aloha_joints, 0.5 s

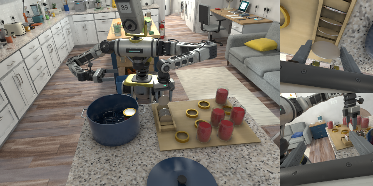R joints 24 66 -35 125 -26 54 -84, 298 -91 1128, -16 99 0, 99 16 1, 104. L joints 108 58 -106 116 -82 85 -103, 397 236 1038, 1 0 -100, 35 -94 0, 66. Torso joints 467. Base. Camera 1315 364 1664, -82 -24 -53, -24 97 -7
[1.883, 1.006, -1.857, 2.016, -1.438, 1.480, -1.806, 0.60, 0.424, 1.153, -0.612, 2.183, -0.462, 0.934, -1.463, 0.94, 0.467, 0.000, 0.000, 0.000]

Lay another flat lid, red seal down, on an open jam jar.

[2.015, 1.179, -1.879, 2.097, -1.378, 1.583, -1.221, 0.56, 0.425, 1.155, -0.612, 2.185, -0.462, 0.933, -1.462, 0.94, 0.467, 0.000, 0.000, 0.000]
